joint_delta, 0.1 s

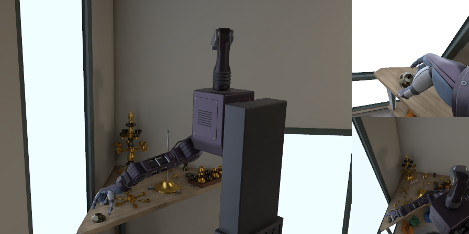R joints 43 -10 -92 72 7 -49 96, 381 297 48, -12 48 -87, 96 26 2, 46, tips 13 -1 105, 13 80 105, 5 37 62, -8 33 55, -18 33 50. Torso joints 805. Base. Camera -804 1033 704, 71 -68 -20, -69 -73 2

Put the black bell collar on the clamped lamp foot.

R495491502458502531498501t500500500i500500500m500500500r500500500l500500500
